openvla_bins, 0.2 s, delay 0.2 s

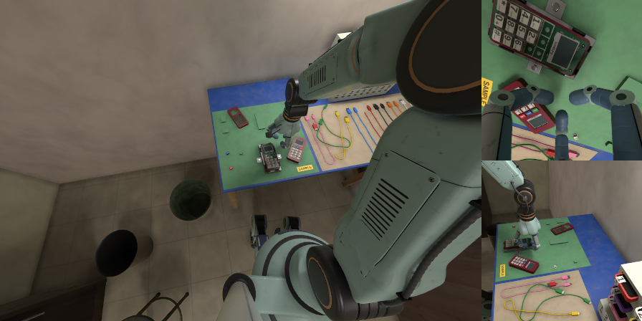R 167 -87 669, -1 41 91, -11 -91 41, 24, tips 0 -20 133, 17 10 133, -17 10 133. Base. Camera 619, 0 -41 -91

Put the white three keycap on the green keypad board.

153 105 145 127 131 137 44 128 128 128 128 128 128 128 128 128 128 128 128
